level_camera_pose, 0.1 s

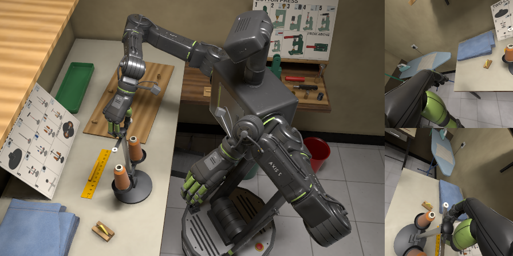R -217 956 819, -1 100 0, -54 0 -84, 21, tips 12 28 124, 23 62 125, 6 66 126, -10 43 56, -22 41 51. L 49 864 548, 0 100 1, 89 0 45, 96, tips 15 12 123, 21 -106 124, 4 -106 125, -13 -107 122, -28 -104 102. Base. Camera 1311, 2 75 66, 100 -2 0
R446739455499600500446500416021t500500500i500500500m500500500r500500500l500500500 L512716387500600501589500545096t500500500i500500500m500500500r500500500l500500500 B500500500

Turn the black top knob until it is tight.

R446739455499600501442500418006t506528490i498490496m499483493r500499500 L512716387500600501589499545096
